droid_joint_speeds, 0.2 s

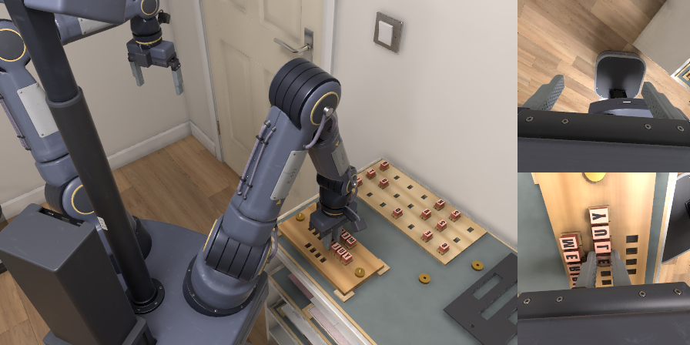R joints -8 20 -38 131 -15 25 106, 300 -327 51, 0 0 -100, -87 50 0, 19. L joints -17 10 2 91 -19 87 21, 405 186 332, 0 0 -100, 0 -100 0, 110. Torso joints 503. Base. Camera -423 -508 984, 65 33 -68, 41 -91 -5

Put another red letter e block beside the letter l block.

[0.03, 0.03, 0.01, 0.00, 0.02, -0.03, -0.03, 0.70, 0.00, 0.00, 0.00, 0.00, 0.00, 0.00, 0.00, 0.00, 0.000, 0.000, 0.000, 0.00]
